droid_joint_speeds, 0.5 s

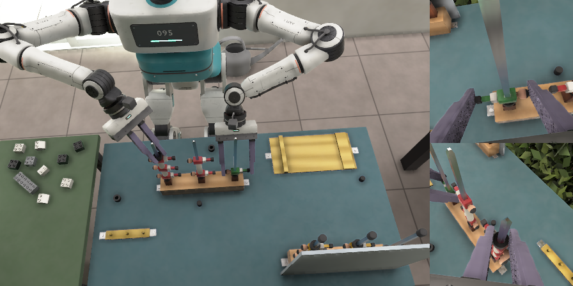R joints 120 37 -108 111 -85 48 29, 510 -20 962, 41 46 -79, 74 -67 0, 23. L joints 107 52 -120 129 -133 67 92, 501 216 818, 62 3 -79, 4 -100 0, 82. Torso joints 250. Base. Camera 943 182 1835, -47 -3 -88, 1 100 -4

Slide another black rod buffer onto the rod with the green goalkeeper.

[0.00, 0.00, 0.00, 0.00, 0.00, 0.00, 0.00, 1.00, 0.00, 0.04, 0.01, 0.10, -0.02, 0.06, 0.04, 0.25, 0.000, 0.000, 0.000, 0.000]
